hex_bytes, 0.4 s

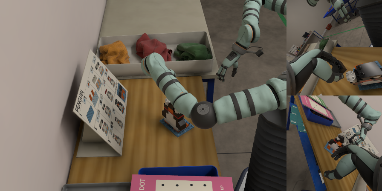R 304 898 1152, 0 100 0, -89 0 -45, 45, tips 12 10 104, 20 68 105, 5 68 105. L 49 895 1098, 0 100 0, -53 0 -85, 26, tips 13 -17 104, 21 -55 105, 7 -55 105. Base. Camera 1083, -4 65 76, 100 7 0

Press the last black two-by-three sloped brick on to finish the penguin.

8008008008008008007088008008008008008008008008008968C485281B7F3B9DDD6800800800800800800800800800800800800
